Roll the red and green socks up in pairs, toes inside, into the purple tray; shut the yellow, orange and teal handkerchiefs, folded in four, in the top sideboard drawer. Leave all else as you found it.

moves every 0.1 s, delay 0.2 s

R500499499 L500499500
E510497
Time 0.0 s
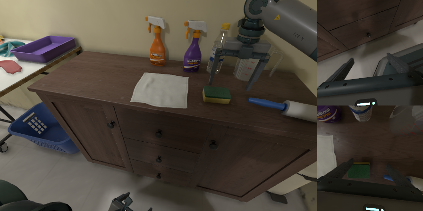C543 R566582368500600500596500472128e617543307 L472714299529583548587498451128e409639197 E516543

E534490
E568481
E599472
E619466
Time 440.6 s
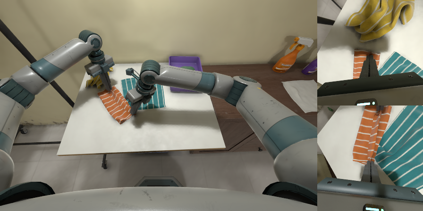C556 R465652343463593493565531569002e573599332 L429651380502599487558509581001e378589319 E500556

R499498497 L501500498
R496497495 L501501497
R494496494 L500502497
R494496493 L500501496
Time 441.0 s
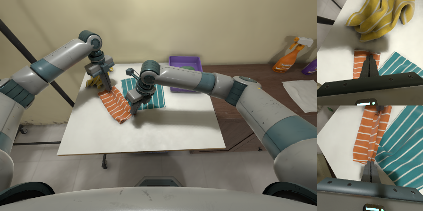C556 R464651342463593493565531569002e572599332 L429651380503599487558509581001e378589319 E500556

hold
R499498497
L501499499
hold
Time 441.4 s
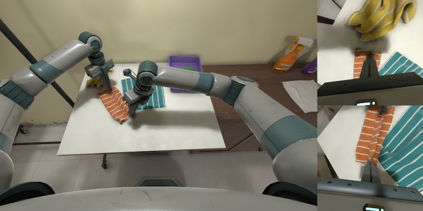C556 R463651341463593493565531569002e571599333 L428652379502599487558509581001e378590319 E500556

hold
R500499499500500500514 L501499499499500500514
R500498499500500500524 L501498499499500500524
hold
hold
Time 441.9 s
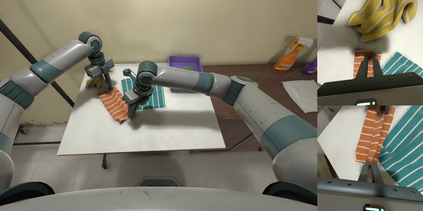C556 R463650341463593493565531569026e571599333 L428652379503599486558510581025e378590319 E500556

R501498499 L501498499
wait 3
R502492500500500501505 L502494499500500500505
R503484502501499501500e503489505 L503489500501499500504
R507475504502497501500 L504482501
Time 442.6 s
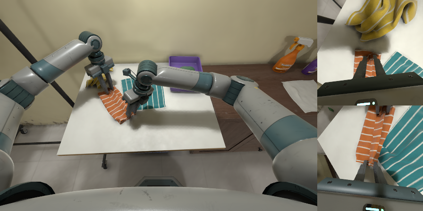C556 R463650341463593493565531569029e571599333 L428651379503599486558510581025e378589319 E500556

R511469505504494501500 L504477501501500501500
R517468504506490502500 L503475502503502501500
R522470505509486503500 L503475503506505501500
R528474504510483503505 L501476503509507501500
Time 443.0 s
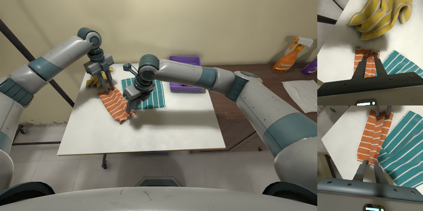C556 R465642343462592494562530573031e574593335 L430645380502599487558509581029e378587320 E500556

R532476504511483503500 L500477504510508501504
R536480503510484503497 L499478504511508501500
R537485502509485503500 L500479504511508501500
R533490501507488502500 L500482504509507501500
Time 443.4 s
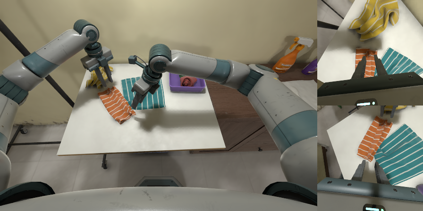C556 R476632345459591499543520588033e586587335 L429637382500600499565500576033e374584319 E500556

R526493501505491501500 L500486502507506501500
R515496500503495501500 L500492501
R507498500
hold
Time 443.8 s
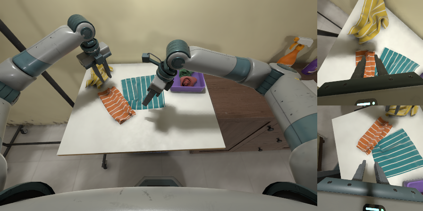C556 R485629345458591500532515593033e596585332 L429632383500600508570494571033e371582317 E500556

hold
hold
L500503495499501500503e499498500
L499508490498503500495
L497516485496505500500
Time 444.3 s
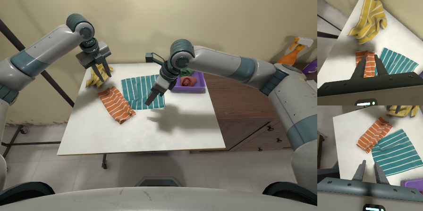C556 R486629345457590500531515594033e597585332 L429632383500600509571494570034e371582317 E500556

L496522482495506500500
L496526483494506500497
L497528486495506500496
L499530490
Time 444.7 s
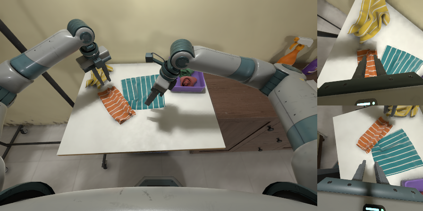C556 R486629345457590500531515594033e597585332 L428638378500600504575497566025e369584315 E500556

L500530494498503500500
L500526496
L500520498
L500512498
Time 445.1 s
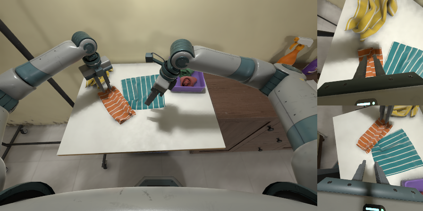C556 R486629345457590500531515594033e597585332 L427650375500600500578500562024e370588313 E500556

hold
hold
hold
L501499500501499500490
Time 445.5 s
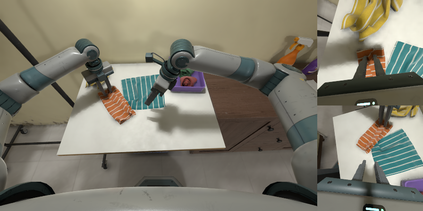C556 R486629345457590500531515594033e597585332 L427653375500600500578500562024e370590312 E500556

L501499500501499500490
L501499499500500500490
L501498499500500500493
L501498499500500500495
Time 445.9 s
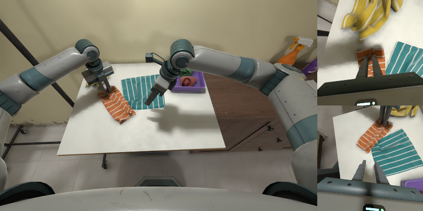C556 R486629345457590500531515594033e597585332 L427653375500600500578500563010e370590312 E500556

hold
L500499499
hold
hold
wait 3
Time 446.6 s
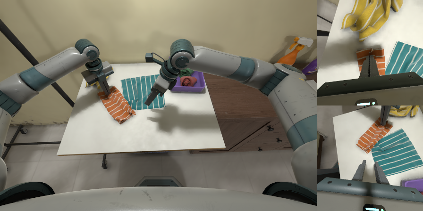C556 R486629345457590500531515594033e597585332 L427653375500600500578500563002e370590312 E500556

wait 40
L501495500
L502491501
L503486503
L505484504500501501500
L506485506
L508488508
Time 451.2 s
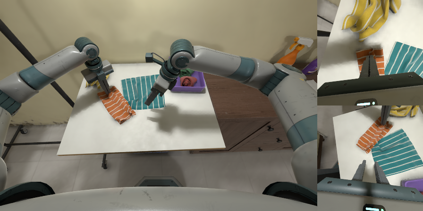C556 R486629345457590500531515594033e597585332 L428650376500600500578500563002e370589313 E500556

L510492511
L512494513
L512497513
L511499512
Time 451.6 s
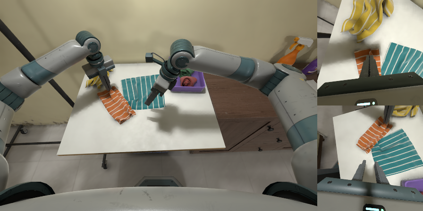C556 R486629345457590500531515594033e597585332 L430646379500600500578500562002e374587317 E500556

L510505510
L509510508
L507512506
L505511504
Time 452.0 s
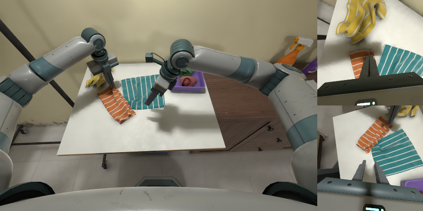C556 R486629345457590500531515594033e597585332 L434647384500600500578500562002e379588320 E500556

hold
hold
L501500499
hold
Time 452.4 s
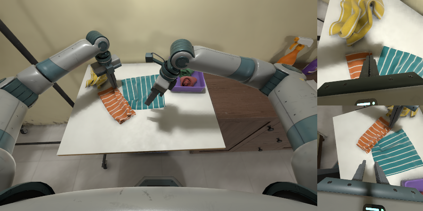C556 R486629345457590500531515594033e597585332 L435651385500600500578500562002e380589321 E500556

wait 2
R494500499501503498503 L500499499499500499500
R487502499501506496491 L500498499498501499500
R476504499502510494500 L500498500496503498500
R469506500502514492494 L500498500495504497500
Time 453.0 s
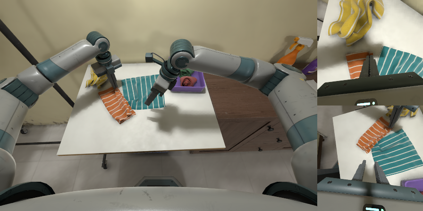C556 R485629345458591501533514593035e594585333 L435651385500600499579500562002e380589321 E500556

R465508500502516491500 L500498500494505497500
R464509500503517491494 L500498499493505497500
R465510500503517491500 L501498499493505497500
R465510500503517491497 L501498499494505497500
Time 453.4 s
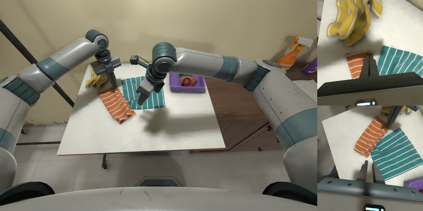C556 R474632346468594509549509587011e576585338 L435651386503600493582502558002e383589323 E500556

R466511500502516492500 L501499499495504497500
R465511502502514492500 L501499499495504498500
R463512507502512494500e445497499 L501499499496503499500
R462512512502510495493 L501498499497502499500
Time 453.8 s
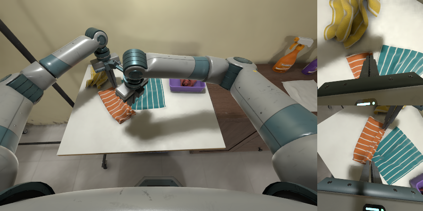C556 R460637346482597517567499574007e556585340 L436651386507599484585503553002e385588324 E500556

R464514515502508496500 L501498499498502499500
R469516515502508496500 L501498499498502499500
R479521511502506497500
R489525506502504498500 L501499499498501500500
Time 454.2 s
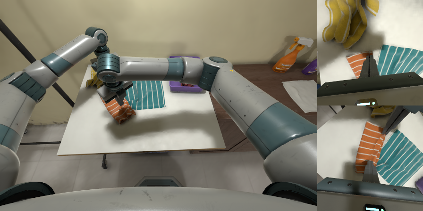C556 R449641350490597520574494567000e538584338 L436651385507598481586503550002e387588325 E500556

R497525502501502499500
R500522500
R501514500 L500499499500500500500
hold
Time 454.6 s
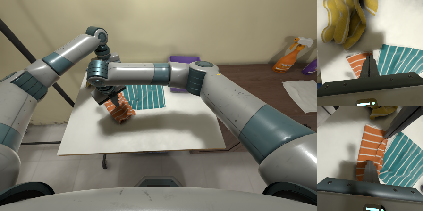C556 R444650353494598521577491563000e533587336 L436651386507597479587504549002e388587326 E500556

L500499498
hold
hold
R501499499
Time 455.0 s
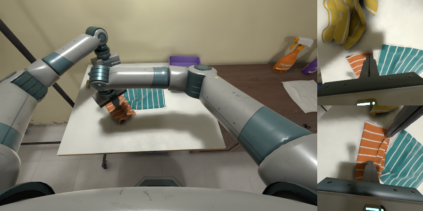C556 R444653353494597522577491563000e533589336 L436651385508597479587504549002e388587326 E500556

R501500499
hold
R501501499
R501501499
R503501501
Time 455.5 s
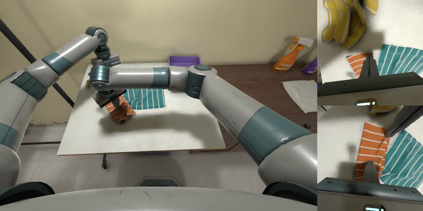C556 R444653353494597522577491563000e533589336 L436651385508597479587504549002e388588326 E500556

R505501502500500500514
R506501503500500500510
R507501503500500500507
R507501504
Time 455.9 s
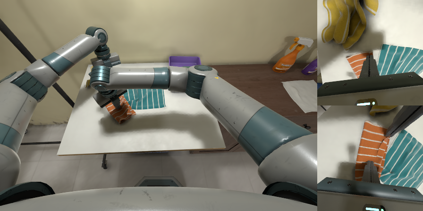C556 R445653354494597522577491563014e534589336 L436651385508597479587504549002e388588326 E500556

R508501504500500500516
R507501504
R507501504500500500510
R507500504
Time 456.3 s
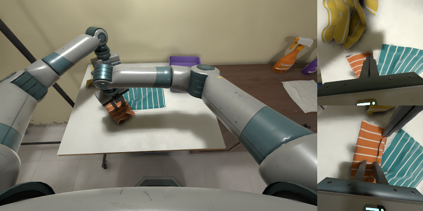C556 R447653355494597521577491563030e536589336 L436651386508597479587504549002e388588326 E500556

R507501504501500500510
hold
hold
hold
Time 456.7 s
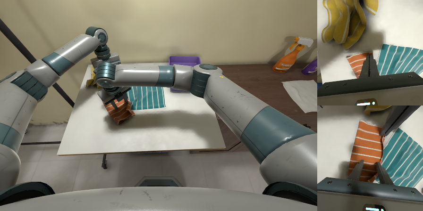C556 R449653357493597522577492563050e538589337 L436651385508597479587504549002e388588326 E500556

hold
hold
hold
hold
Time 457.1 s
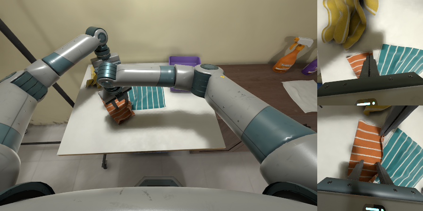C556 R449653357493597522577492563050e539589337 L436651385508597479587504549002e388588326 E500556

hold
R502501500
R504501501
R505501502500501499509
R506501503
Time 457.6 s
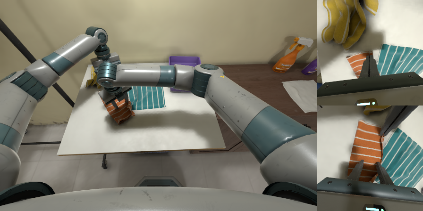C556 R449653357493597522577492563050e539589337 L436651386508597479587504549002e388588326 E500556

R506501503500500499509
R507501504
R507501503501500500509
hold
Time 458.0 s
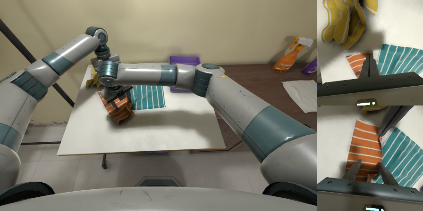C556 R451653358493597521577492563068e540589337 L436651385508597479587504549002e388588326 E500556

hold
R503501500
R502501500500500499500
hold
hold
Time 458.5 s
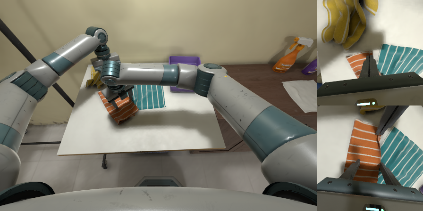C556 R452652359493597522578492562077e541589337 L436651385508597479587504549002e388588326 E500556

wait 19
R502502500
hold
R502501500
hold
hold
hold
hold
hold
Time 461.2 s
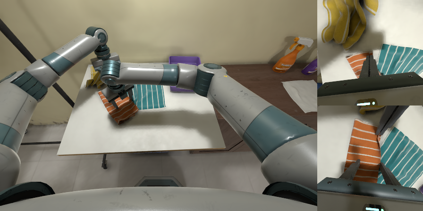C556 R452652359493597521578492563077e541589337 L436651385508597479587504549002e388588326 E500556

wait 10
R502502499
hold
R502501499
hold
hold
hold
hold
hold
L501498499500500500506
hold
hold
hold
L501499499500500500507
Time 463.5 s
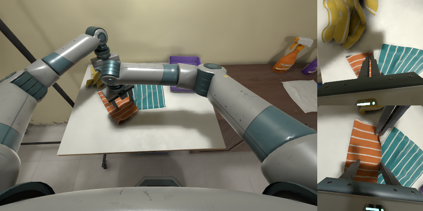C556 R452652359493597521578492563077e541589337 L436650385508597479587504549006e388587326 E500556

hold
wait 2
L506501503e508498505
L512502508501500500503e514497509
L513497510
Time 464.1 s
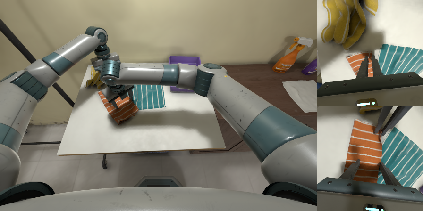C556 R452652359493597521578492563077e541589337 L436651385508597479587504549013e388587326 E500556

L511489510501500500504
L506479507501501500500
L503472504501503500500
L500474501503508500500
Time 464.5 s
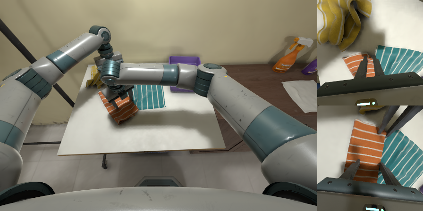C556 R452653359493597521578492563077e541589337 L439649389508598479587503549020e392585329 E500556

L499479499505513500505
L498484499506517500500
L497487498507518500503
L495488498507519500500
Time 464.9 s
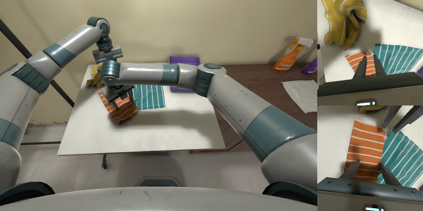C556 R452653359493597521578492563077e541589337 L439641390506598483592501540025e390582329 E500556

L493489497507519500500
L492490496507519500500
L491491495507518500505
L489492495507518500500
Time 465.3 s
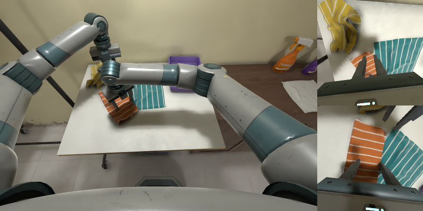C556 R452653359493597521578492563077e541589337 L437637389503599490598499518028e385580327 E500556

L488492494506518500500
L487493493506518500500
L486494492506518500505e479494487
L485496490507519500500
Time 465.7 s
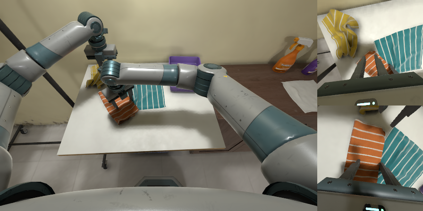C556 R452653359493597521578492563077e541589337 L433635388502600498600498495033e378579323 E500556

L484496490507518500500
L486497490506515500500
L489498492504512500500
L494499494
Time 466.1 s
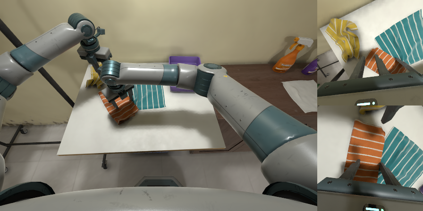C556 R452652359493597521578492563077e541589337 L428633385502600506596500473038e369577317 E500556

L497499497501503500504
hold
hold
L501499499500500500497
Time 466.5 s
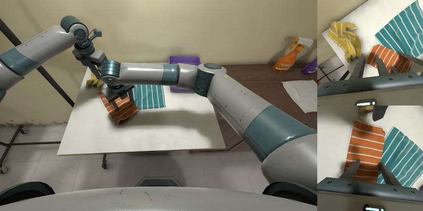C556 R452652359493597521578492563077e541589337 L425633384503600509594500466042e367577315 E500556

hold
hold
hold
R501492499500500499497
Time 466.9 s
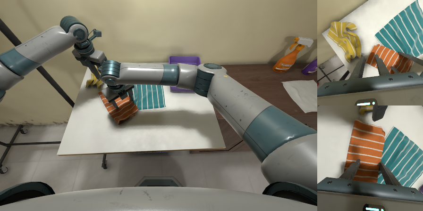C556 R452652359493597521578492563077e541589337 L425633383503600509594500466039e367577315 E500556

R502485499501500500490
R501478498502500502490
R504478495504499504473
R509481485507498508500
R515486474509497512479
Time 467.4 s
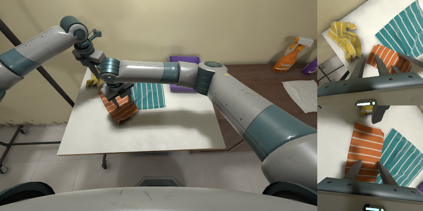C556 R452647358491597523578492563040e543586338 L425634383503600509594500466039e367577315 E500556

R522491465511497514500
R525494461511497515489
R524500465511497514500
R520506472509497512495
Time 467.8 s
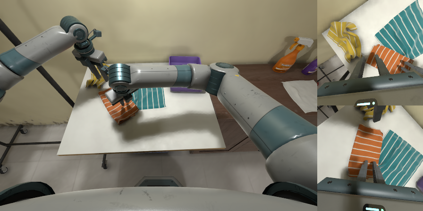C556 R457643350478592533577495564006e558592337 L425633383503600509594500466039e367577315 E500556

R515513482507498509500e534520488
R511516489505499507500
R506512494
R503506497
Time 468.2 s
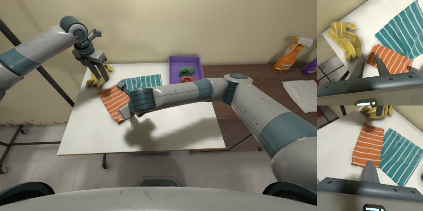C556 R463646341465584542575498566000e570600333 L425633384503600509594500466039e366577315 E500556

hold
hold
hold
hold
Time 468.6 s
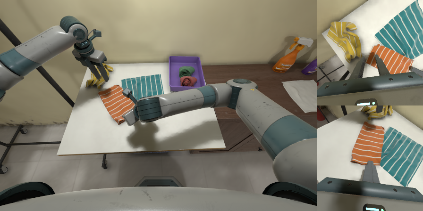C556 R465648341463582543575499566000e571601332 L425634384503600509594500466039e367577315 E500556

hold
R501501499
R501503500
R500506500500499501500
R500507501
R500507501
